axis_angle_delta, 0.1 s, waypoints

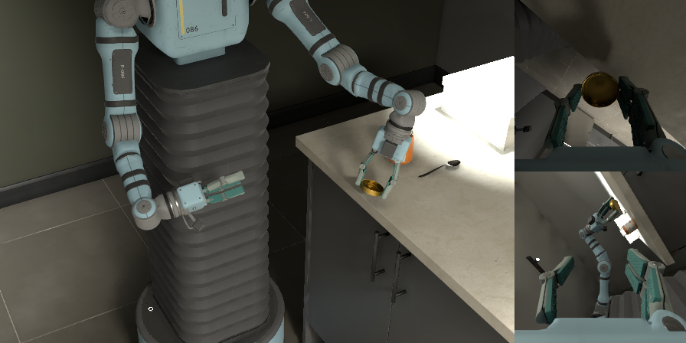R 387 -72 114, 17 97 17, -61 24 -76, 85. L 491 257 57, -5 -33 -94, 74 62 -26, 59. Camera 1754 -743 1186, -73 39 -57, 47 88 -1

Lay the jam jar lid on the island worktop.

right position: 0.0 0.0 0.0; rotation: -0.89 -0.12 0.44 0.7
left position: 1.5 5.4 -1.1; rotation: 0.98 -0.13 0.13 16.1; gripper: 4.9
